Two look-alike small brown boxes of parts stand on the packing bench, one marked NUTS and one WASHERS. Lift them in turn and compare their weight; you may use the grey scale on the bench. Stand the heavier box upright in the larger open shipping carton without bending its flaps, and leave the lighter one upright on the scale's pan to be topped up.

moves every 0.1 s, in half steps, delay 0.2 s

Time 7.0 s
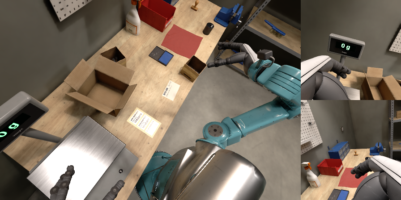C566 R573592337432562540553504585096t515488623i521606624m504606625e651604298 L482593239525560576597489477096t515512623i521394624m504394625e461605149

hold
Rt500499499i500502499
Rt500492497i500509496m500505498
Rt498485492i500520489m500514492
Rt499480487i500522484m500520486
Rt499484487i500517487m500514489
Rt500491492i500510490m500511491
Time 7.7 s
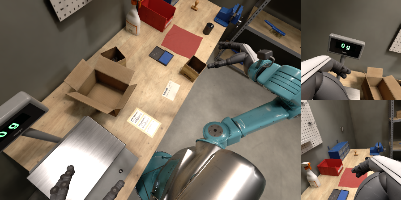C566 R573592337432562540553504585096t514477618i521617619m504616620e651604298 L482593239525560576597489477096t515512623i521394624m504394625e461605149

Rt501495495i500504495m500506495
Rt501498497
Rt501500500i500497502m500499501
R505510507498500499500t501505505i500492507m500495504 L495496493
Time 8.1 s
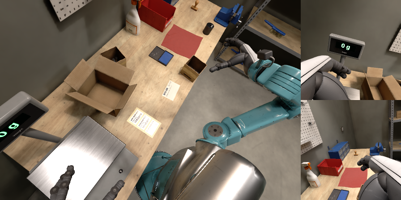C566 R573592337432562540553504585096t514465607i521630607m504630609e651604298 L482593239525559576597489477096t515512623i521394624m504394625e461605149

R513524518497502496500t500509507i500490508m500494504 L486488479499500502500
R523540533497504494500t500504504i500494504m500495504 L476480465496500503500
R530552543496504491500t500502502i500496503m500495504e518540505 L470476455495498504500
R536564553494506490500t500501501m500496504e523546494 L464472447495498504500
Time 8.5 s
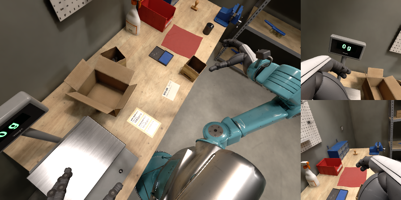C566 R575595339434564540554504584096t515470612i521622614m504625612e652608301 L480591237524560576597489477096t515512623i521394624m504394625e462606146

R543572556494508490500t500502501e522552496 L462468439495498504500
R544576559495506488500t500503501e519556499 L461470441495500504500
R544578559495506488500t500501501i500497502m500498501 L466474448495500504500
R544580557495508488500t500508504i500493503m500495501 L473478457495500504500
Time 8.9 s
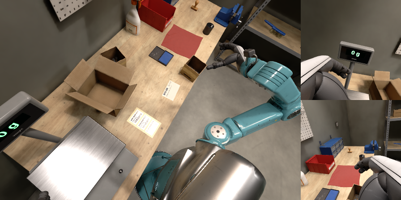C566 R583609350440569539557504582096t515472614i521619616m504621617e657619300 L472585225522563575597491479096t515512623i521394624m504394625e464607140

R543580556494508490500t500501501i500501500m500499500e514548491 L477482466496498503500
R543580556494506490500i500503498m500501499e511540488 L486490479
R543582556494506490500e512532481 L495496493
R545582555497506489500t500498499
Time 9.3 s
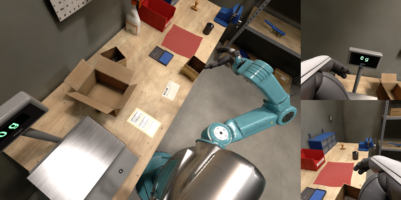C566 R592626362446575538561503579096t515476616i521617617m504618617e660629298 L467581216520566573598493479096t515512623i521394624m504394625e465608137

R545580553497504489500m500501500
R540576548497504492500
R531570544497504494500
R517560532
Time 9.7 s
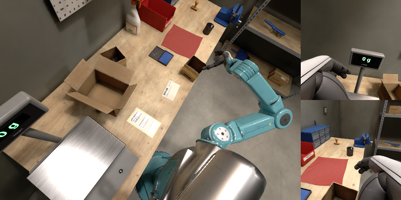C566 R601643373453580537563501578096t515474615i521619616m504620617e662634294 L467581216520566573598493479096t515512623i521394624m504394625e465608137

R506548523499502497500
R500532513
hold
hold
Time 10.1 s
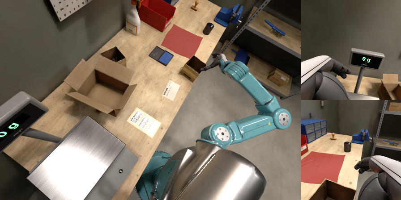C566 R605655379455582536564501577096t515474615i521619616m504620617e662635294 L466581216520566573598493480096t515512623i521394624m504394625e465608137

hold
hold
R490520506t500503502i500498502m500497503
R483542511t500503501i500499500m500499500
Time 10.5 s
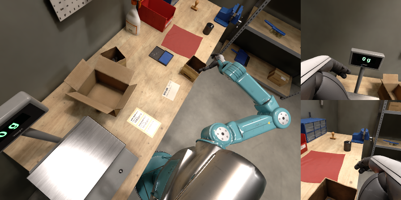C566 R604656380456582537564500577096t515474615i521619615m504620617e662635294 L466581216520566573598493480096t515512623i521394624m504394625e465608137

R478556516t500506502i500497501m500498500e493514521
R477558517t500501501i500498502m500498501e491516525
R478552516t500501500i500499501m500498501
R483544511t500504502i500496502m500497502
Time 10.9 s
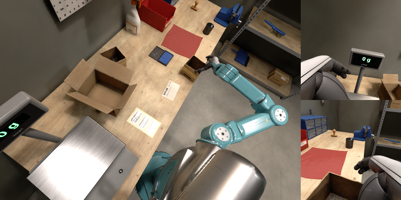C566 R600666383455582537564500577096t515479617i521617617m504618618e660637298 L466581216520566573598493480096t515512623i521394624m504394625e465608137

R488534510t500499500i501500500m500501500
R491526509t500501501i500498501m501500500
R493514505t500497499i500501500m500501500
Ri500501500
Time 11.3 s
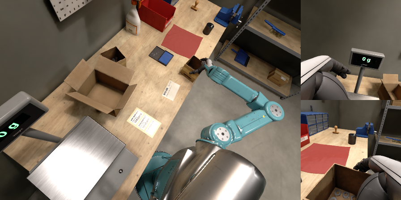C566 R597674385455582537564501577096t515479618i521615618m504617619e659638301 L467581216520566573598493480096t515512623i521394624m504394625e465608137

Rt500498499
Rt500502501i500498501m500497501
Rt500505503i500495503m500495503
Ri500495503
Ri500501500m500496503
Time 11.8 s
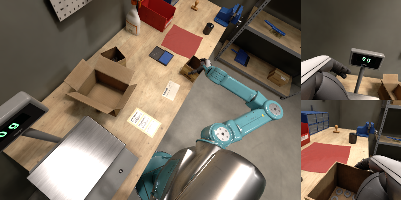C566 R597675385456582537564500577096t515479618i521615619m504615620e659638302 L466581216520566573598493480096t515512623i521394624m504394625e465608137

Rt500502501m500496503
Rt500501500m500495503
Rm500495502
Rm500494501
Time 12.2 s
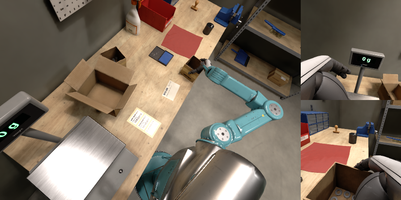C566 R597674385456582537564500577096t515483620i521615619m504610624e659638302 L466581216520566573598493480096t515512623i521394624m504394625e465608137

Rm500495501
Rt500501501i500496502m500500501
Rt500507502i500493503m500499500
Rt500512503i500491503m500497500
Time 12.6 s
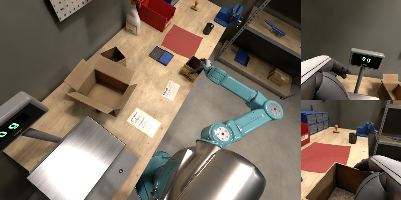C566 R597674385456582537564500577096t515482620i521615619m504605625e659638302 L466581216520566573598493480096t515512623i521394624m504394625e465608137

Rt500512503i500492503m500496500
Rt500509503i499492503m500494501
Rt500507502
R500490500
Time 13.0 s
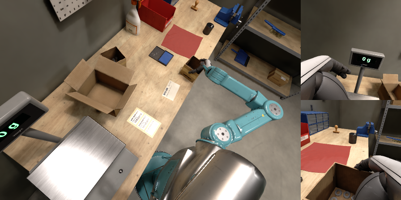C566 R597674385456582537564500577096t515489622i522610622m504605625e659638302 L466581216520566573598493480096t515512623i521394624m504394625e465608137

R500480500
R500466500
R500458500
R500458500
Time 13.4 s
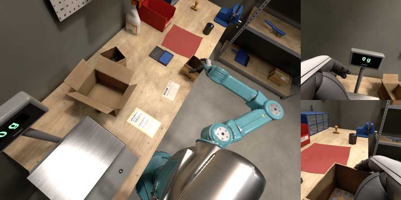C566 R597672385456582537564500577096t515489622i521610622m504604626e659637302 L466581216520566573598493480096t515512623i521394624m504394625e465608137

R500464500
R500478500
hold
R502498501
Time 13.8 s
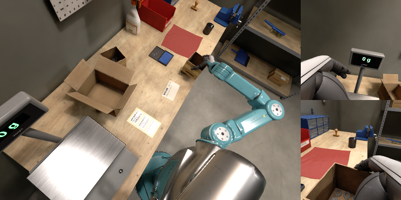C566 R597664385455582537564501577096t515489622i521610622m504604626e659636302 L466581216520566573598493480096t515512623i521394624m504394625e465608137

Rt499506501i500493502
hold
R489494494501496498500
R472486485501490498500m500493501
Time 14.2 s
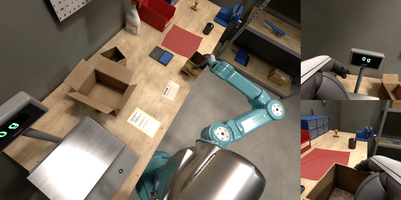C566 R597663385456582537564500577096t515490622i521609622m504604626e659636302 L466581216520566573598493480096t515512623i521394624m504394625e465608137

R453476473500484500500e493504514
R439468466499480502500
R428460457500474500500
R419456453500470500500
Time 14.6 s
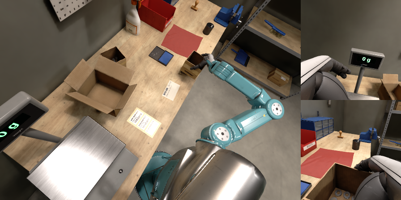C566 R590660381453582533558500582096t515490622i521608622m504604626e657636305 L466581216520566573598493480096t515512623i521394624m504394625e465608137

R415454451500468500500
R413454450500468500500e469500551
R413454447500468500500e460502558
R415454446499468502500
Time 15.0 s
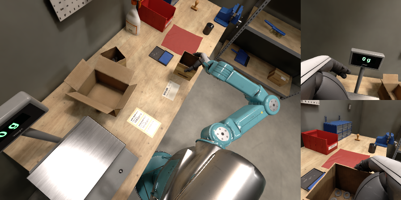C566 R573651371447582522539500592096t515490622i521608622m504604626e653635313 L466581216520566573598493480096t515512623i521394624m504394625e465608137

R416454445499466502500
R416452445500466500500t498504501m501494501
R417454443500466500500
R416456440500468500500
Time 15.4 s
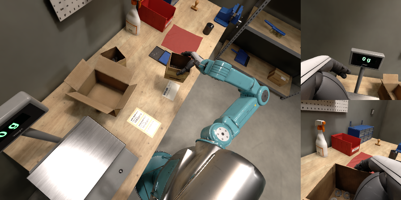C566 R555641359443582509516500599096t515490622i521608622m504604626e642634326 L466581216520566573598493480096t515512623i521394624m504394625e465608137

R417456438499468502500
R418456437499468502500
R421458436500468500500e393492550
R420460433500470500500t501505502i500495502e392482538 Le501500498
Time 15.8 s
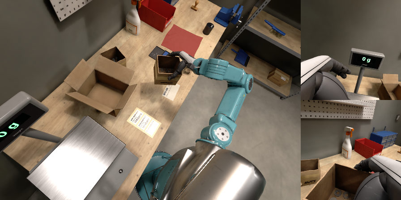C566 R537632346443582496493500600096t514489622i521608622m504604626e622634340 L466581216520566573598493480096t515512623i521394624m504394625e465608137

R422464430500472500500
R421466427500472500500
R421468427499474502500
R421470427499476502500e410462500
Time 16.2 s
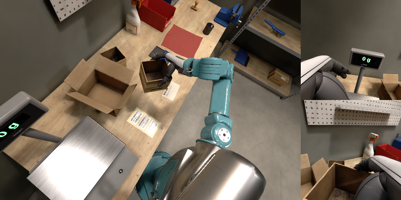C566 R521624331445582484472500596096t514487622i522608622m504604626e599629347 L466581216520566573598493480096t515512623i521394624m504394625e465608137

R422474425500476500500e416458492
R423476423500476500500e412466487
R421480422499478502500e406474480
R420484424499478502500e409476475
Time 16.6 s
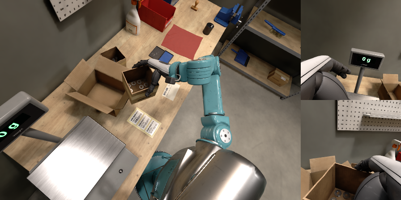C566 R504618315449582474455500589096t515487622i522609622m504604626e579622345 L467581216520566573598493480096t515512623i521394624m504394625e465607137

R418488423499478502500e414480471
R418492423499478502500e417484468 L501500498
R417500425499478502500e424492464
R416508428500478500500e426498461
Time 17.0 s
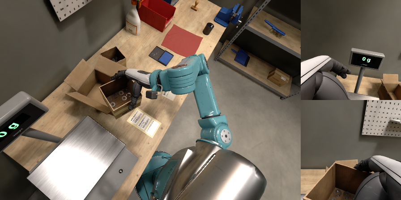C566 R487615299454582466441501581096t515488622i522610622m504604626e561618339 L467581216520566573598493480096t515512623i521394624m504394625e465608137

R415520433500478500500e432506462
R416534436499480502500e440512464
R421552445499480502500e443538470
R429568454501482503500
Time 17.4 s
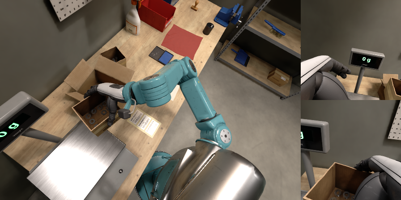C566 R470617284461582459429501570096t515488622i522610622m504604626e546618331 L466581216520566573598493480096t515512623i521394624m504394625e465608137

R443578466499486502500
R462578478499492502500
R477572488499494502500
R488560493
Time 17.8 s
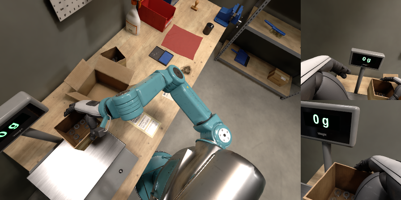C566 R456632274465582454421501562096t515488622i522610622m504604626e538628327 L466581216520566573598493480096t515512623i521394624m504394625e465608137

R493548496500498500500
R496538498
R498530499
R500522500
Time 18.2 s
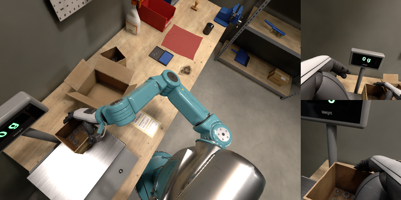C566 R453644273466582453420501559096t515488622i522610622m504604626e538635328 L466581216520566573598493480096t515512623i521394624m504394625e465608137

R500516500t500503500i499497501m500497500
R500510500t501500500i500500501m500499500
Rt500498500i500501500m500501500
Rt500498500i500500499m500502499
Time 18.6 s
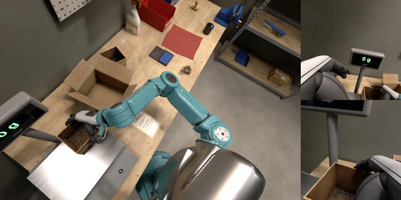C566 R453648273466582453420500559096t515488622i522610621m504605626e538638328 L466581216520566573598493480096t515512623i521394624m504394625e465608137

Rt500500501i499500499m500503499
R499504502t499501500i499501498m500503498
Rt499495497i499509494m500509494
Rt497490494i499512491m500512492
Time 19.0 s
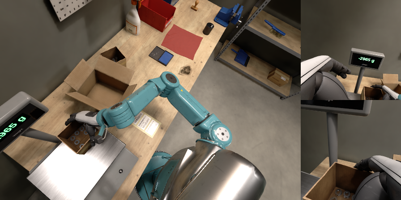C566 R453648273466582453420500560096t516482621i522613620m504608625e538638328 L466581216520566573598493480096t515512623i521394624m504394625e465608137

R501492503t497491494m500508495
R505478507t500498498i500502498m500501499
R504462509500500504500t502503501i500497503
R500452509499500506500t502503501i500499501m500502499e505474503
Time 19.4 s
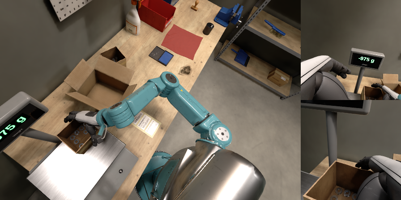C566 R454647273466582453420501560096t513474616i521624611m504618618e538637328 L466581216520566573598493480096t515512623i521394624m504394625e465608137

R494448508497500510500t501499499i500496503
R488446505495500513500
R493450512495502518500
R507454522494504520500
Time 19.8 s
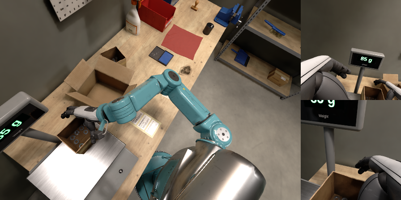C566 R453638275462579452420497560096t515476616i521621614m504620617e539633329 L466581216520566573598493480096t515512623i521394624m504394625e465608137

R523460534492504520500
R532462546490506524500
R536468548491506525500
R534478543492506523500e556520536
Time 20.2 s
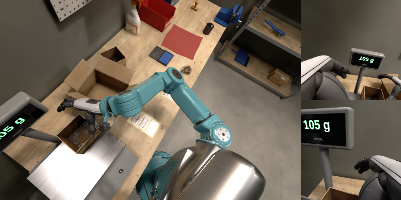C566 R455628280450570450422489562096t515474615i521619616m504620617e546635334 L466581216520566573598493480096t515512623i521394624m504394625e465608137

R529486535492504519500
R524490531494504515500
R515496519495502509500
R505500507
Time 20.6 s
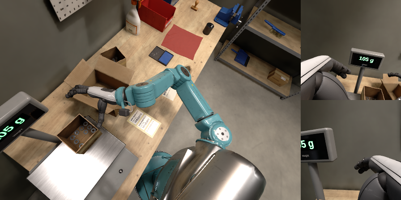C566 R461623289437559448427480566096t515474615i521619616m504620617e556639340 L466581216520566573598493479096t515512623i521394624m504394625e465608137

hold
R500500500
hold
R501500507
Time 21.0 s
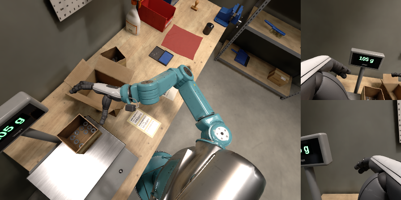C566 R462622291435556448428479567096t515474615i521619616m504620617e557640341 L466581216520566573598493480096t515512623i521394624m504394625e465608137

R499506527502502496500
R501512550501504494500
R503516572502504492500
R505518586503504490500
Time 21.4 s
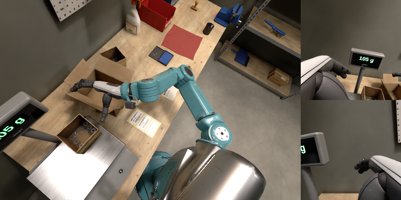C566 R462624296436558449429481568096t515474615i521619616m504620617e560640342 L466581216520566573598493480096t515512623i521394624m504394625e465608137

R504522599503504486500
R505524607503504486500
R509526608502504488500e537498511
R510528609504506488500e536496510
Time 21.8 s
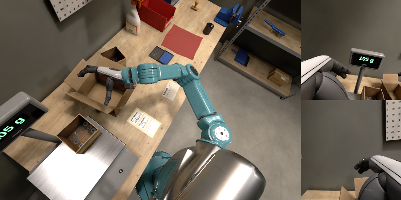C566 R464628316440564452429486569096t515474615i521619616m504620617e568641345 L466581216520566573598493480096t515512623i521394624m504394625e465608137

R511528608504506488500
R511530608504506488500
R514532607502506488500
R518532604502504488500
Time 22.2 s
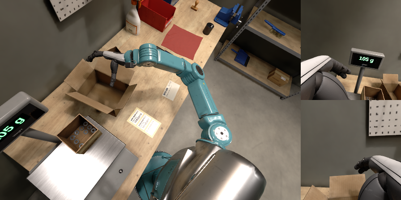C566 R466634339444570455431490571096t515474615i521619616m504620617e573641346 L466581216520566573598493480096t515512623i521394624m504394625e465608137

R520534603504504488500
R520534603504506488500
R522536604504506488500
R523536602503506490500
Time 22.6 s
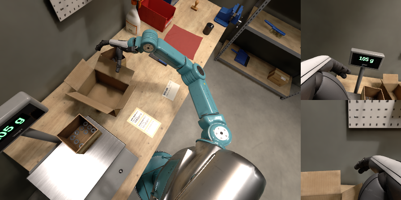C566 R470642361449575458432495573096t515474615i521619616m504620617e574641346 L466581216520566573598493480096t515512623i521394624m504394625e465608137

R523538598503506490500
R522538591503504490500
R519534580505504491500
R513530566504504493500
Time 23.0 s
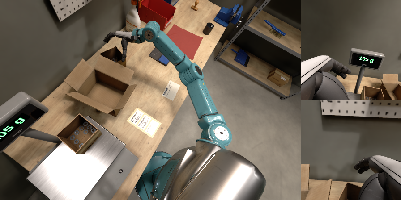C566 R476650382454579461434499575096t515474615i521619616m504620617e570640345 L466581216520566573598493480096t515512623i521394624m504394625e465608137

R508526545
R504522527502502496500
R501514514
hold
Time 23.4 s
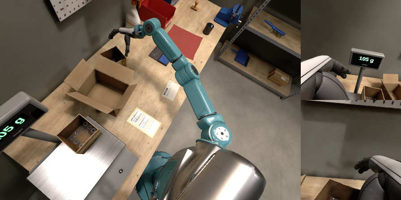C566 R478655392456582463436500576096t515474615i521619616m504620617e564639344 L466581216520566573598493480096t515512623i521394624m504394625e465608137

hold
hold
R492518494t500501500m500498501
R484540487t500503502m500499500
R480556483t500504502i500498501m500498501e510530503
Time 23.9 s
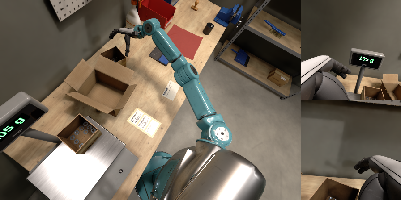C566 R478656393456582463436500577096t515474615i521619616m504620617e564639344 L466581216520566573598493480096t515512623i521394624m504394625e465608137

R478556482t500501501m500498502e509528500
R480550483t500501500i500499500m500499500
R484542487t500504501i500497501m500498500
R487534491t500500501i500501500m500499500
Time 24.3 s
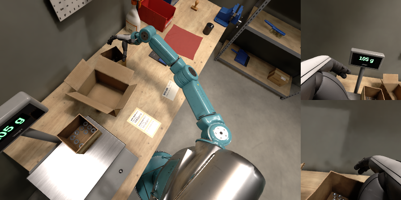C566 R473667389456582463436500577096t515477617i521618616m504618619e565645344 L466581216520566573598493480096t515512623i521394624m504394625e465608137

R490526493t500501501i500500501m500498501
R494514495t500506502i500497501m500497501
Rt500498499i500499501m500501500
Rt500497499i500500501
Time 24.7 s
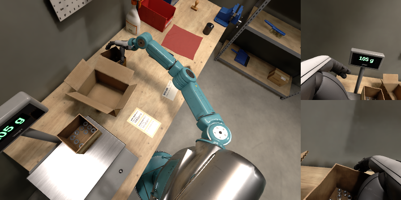C566 R471674387456582463436500577096t515479618i521617617m504616619e565648343 L466581216520566573598493480096t515512623i521394624m504394625e465608137

Rt500498500m500500501
Rt500503502i500495503m500496503
Rt500504502i500493504
Rt500505502m500495503
